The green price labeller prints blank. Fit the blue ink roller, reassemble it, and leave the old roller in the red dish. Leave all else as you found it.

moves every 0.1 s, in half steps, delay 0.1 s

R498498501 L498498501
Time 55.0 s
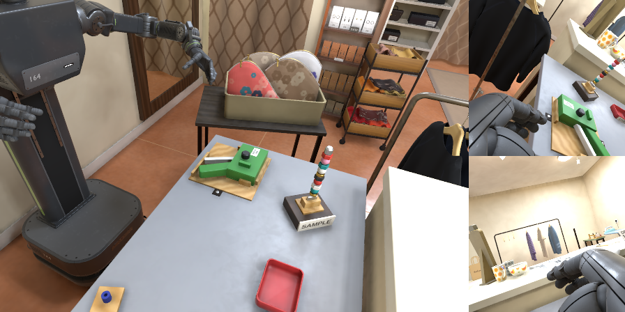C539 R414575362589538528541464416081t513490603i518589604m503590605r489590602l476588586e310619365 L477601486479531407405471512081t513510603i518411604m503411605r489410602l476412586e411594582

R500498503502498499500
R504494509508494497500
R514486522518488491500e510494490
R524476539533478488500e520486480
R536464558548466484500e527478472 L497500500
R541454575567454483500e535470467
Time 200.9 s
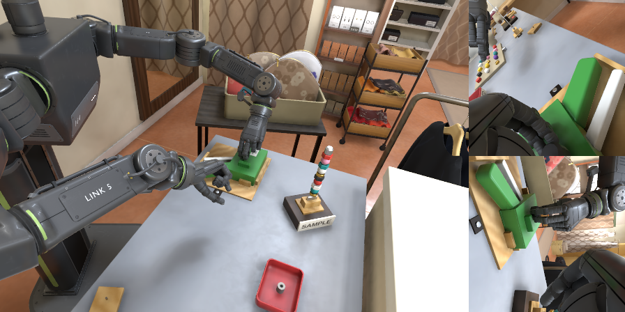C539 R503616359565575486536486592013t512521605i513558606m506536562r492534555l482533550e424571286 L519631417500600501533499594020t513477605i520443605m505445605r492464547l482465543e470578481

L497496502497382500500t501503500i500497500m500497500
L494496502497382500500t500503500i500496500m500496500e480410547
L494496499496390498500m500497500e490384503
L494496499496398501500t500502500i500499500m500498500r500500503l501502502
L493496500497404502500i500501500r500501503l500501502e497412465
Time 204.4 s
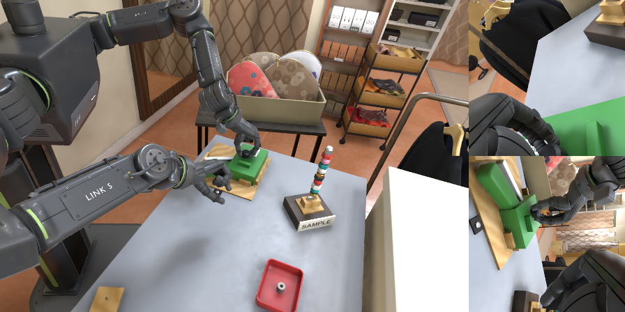C539 R503616360565575486536486592013t512521605i513558606m506536562r492534555l482533550e424571286 L519631417499600500401499484017t513475604i520446605m505444605r492466552l483467547e469554479

L496498501497628500500r500500498l500500498e483502555
L498498501497618500500
L500498503496610498500m499510496r500500498l500499499
L501498502496606498500
L501498502496608498500e505598514
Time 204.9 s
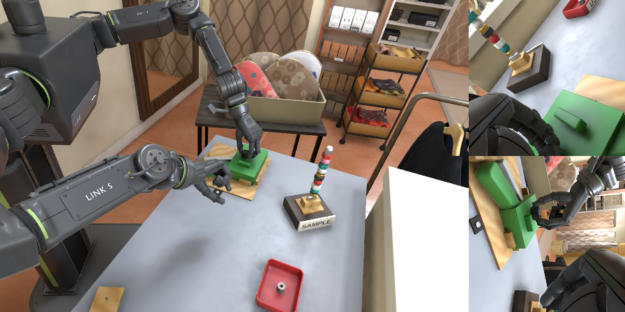C539 R503616360565575486536486592013t512521605i513558606m506536562r492534555l482533550e424571286 L518631417499600502433498574017t512475604i519446605m505444605r492466549l482467544e466557491

L500498500496616498500r500499499l500499499
L498498501497626500500
L497498500497624500500
L497498500496612501500e526538401
L496498498496580501500t499482494i499510497r499499499l500499500
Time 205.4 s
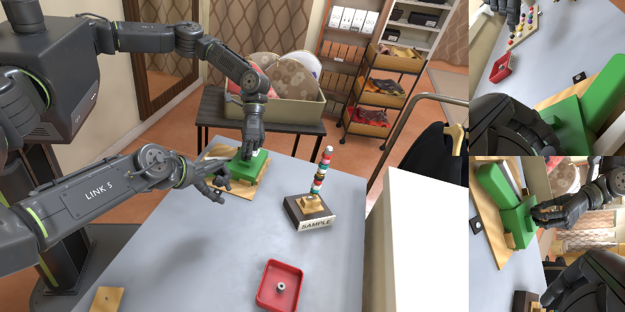C539 R503616360564575486536486592013t512521605i513558606m506536562r492534555l482533550e424571286 L519631417500600502509498600017t513475604i519446605m504445605r492465548l482466543e469576487

hold
hold
hold
L497498500502502499500
hold
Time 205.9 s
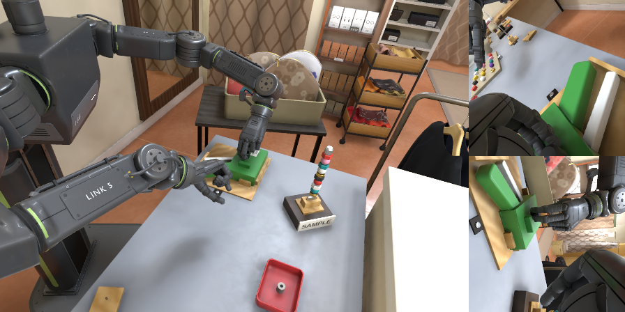C539 R503616360565575486536486592013t512521605i513558606m506536562r492534555l482533550e424571286 L519631417499600499543501590017t513476605i520447605m504445605r491464547l481465543e471578478

hold
L497498500502492499500t499488496i499505498m500505498
L497498500502480499500t500498500i500501500m500501500
L497498500502450499500t500501500i500499500m500499500
L498498501502422499500t500501500i500498500m500498500
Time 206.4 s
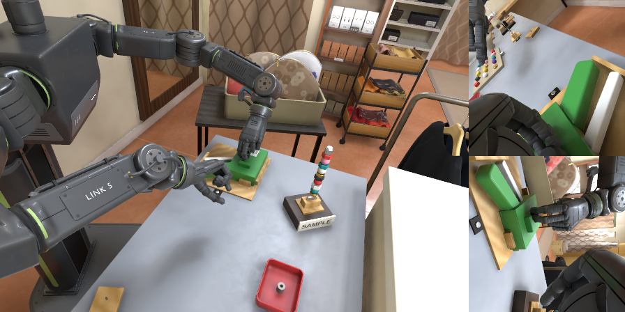C539 R503616360565575486536486592013t512521605i513558606m506536562r492534555l482533550e424571286 L519631416500600500537500593019t512478605i520447605m504445605r491464547l481465543e470578479

Re503502500 L498498504502394499500t501501500i500497500m500498500e478460581
L498498504500382500500t501501500i500497500m500497500
L497496502497384500500t501504500i500495500m500496500r500500501l500501502e481404542
L496496501494392499500r501503503
L496496501496400501500t500502500m501498500r500501505l501502504e492386476
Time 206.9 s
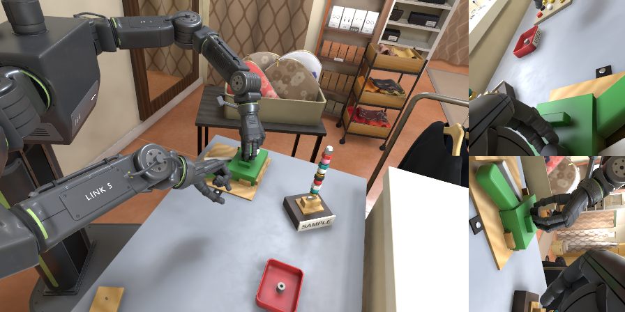C539 R503616360565575486536486592013t512521605i513558606m506536562r492534555l482533550e424571286 L519631417500600502464498593028t513481605i520441605m504441605r491465548l481465544e467568492

L493498500497404502500r500501503l500501503e497424470
L496498501498406501500r500500502l500500503e502472479
L498498501499398498500r500500502l500500502
L501498502499386498500
L503496500499374496500r500500502e519504438
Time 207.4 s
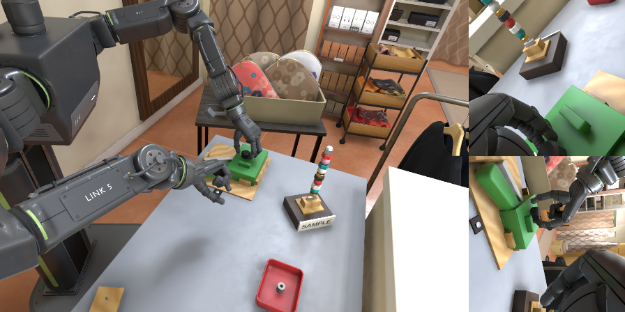C539 R503616360564575486536486592013t512521605i513558606m506536562r492534555l482533550e424571286 L518631417499600501412498547030t513482605i520439605m505439605r492466553l481466548e466554489

L502496499500368497500r500500502l501500501
L502496499500366497500e519498398
L498498501502364499500e513492380
L498498501502370499500r500500501l500501501e506486374
L497496502503382500500e499488378
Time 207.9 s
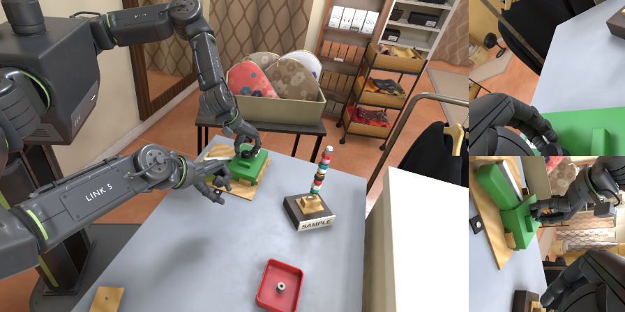C539 R503616360564575486536486592013t512521605i513558606m506536562r492534555l482533550e424571286 L519631417499600499410499457030t513482605i520439605m505439605r492466555l482467549e470555473

L497496502502408499500e495490399
L496496501502444499500
hold
L497498502
hold
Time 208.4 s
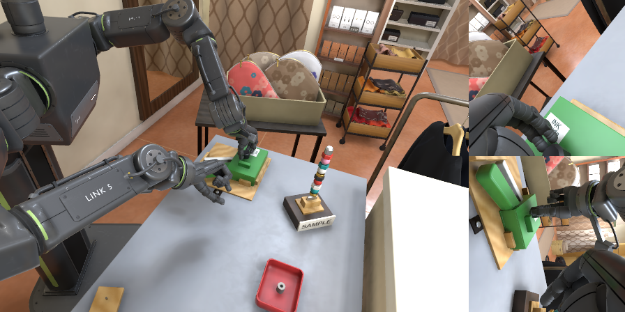C539 R503616360565575486536486592013t512521605i513558606m506536562r492534555l482533550e424571286 L519631417501600500441500419030t513482605i520439605m505439605r492466556l482467550e469552456

L498500501
Lt500496500i500502500m500501501
Lt500494500i500505500m500504501
Lt500494500i500505500m500505500
L497498502500502500500t500499500i500505500m500506500
L497498502500504500500i500505500m500506500
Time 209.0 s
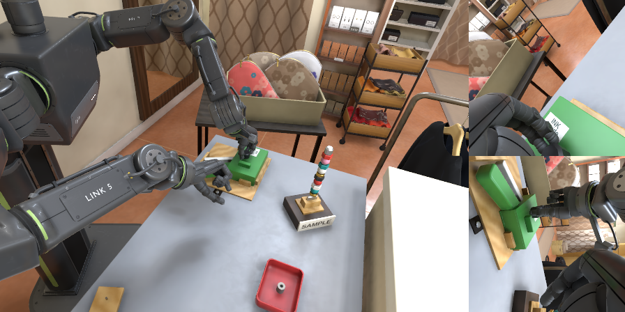C539 R503616360565575486536486592013t512521605i513558606m506536562r492534555l482533550e424571286 L519631417500600500442500419025t513479605i520442605m505442606r492466556l482467550e469552455

L497498502500510500500i500501500m500506500
L498500501500518500500t500491498i499503499m500502499e503506518
L498500501500540500500t501482495i499505498m500504497r500500498l501500498
L498500501498562501500t501482495i499506498
L500498503498590501500t501485495i499507498m500505497r500500497e499490578
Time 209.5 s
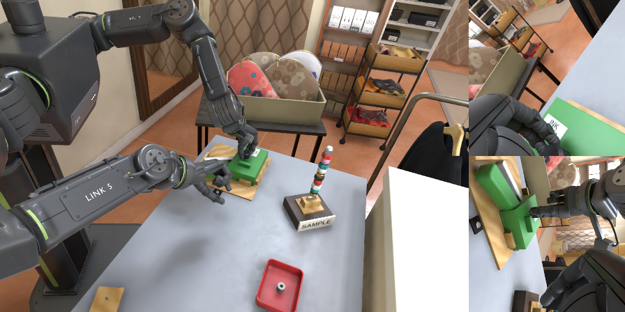C539 R503616360565575486536486592013t512521605i513558606m506536562r492534555l482533550e424571286 L519631417500600501433500425019t513477605i520445605m505446605r492466555l482468550e469552458

L497498502498612501500t501484495i499508498m500506497l501500498e500512610
L498498501499628498500t501482494i499509497m499507497r500500498e496536632
L498498501499634498500t501481494i499510497m499508497r500500498l500500498
L497498502499636498500r500500498l500500498
L496498501497636500500r500500498
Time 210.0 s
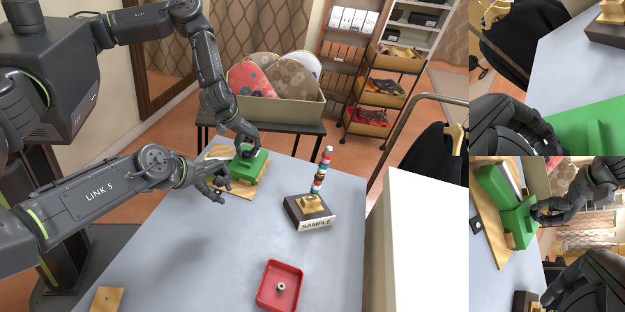C539 R504616360565575486536486592013t512521605i513558606m506536562r492534555l482533550e424571286 L519631417499600500401499484018t513476604i520445605m505446605r492466552l483467547e469555479

L496498501497628500500r500500498l500500498e483502555
L498496501496618498500
L503496500498608497500
L504496499498606497500r500499498l500499499
L502496499496608498500e509600508
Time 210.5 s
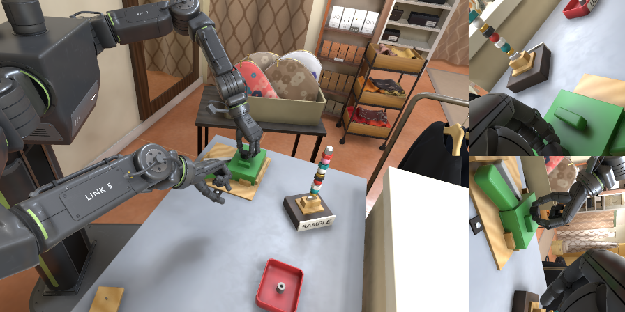C539 R503616360565575486536486592013t512521605i513558606m506536562r492534555l482533550e424571286 L519631417499600502433498574017t512476604i520445605m504447605r492467549l482467544e466558491

L498498501497618500500
L496498501497626500500
L494498499497624500500e525560416
L494498499496612501500
L494496499496580501500i498510497r500499499l500499499
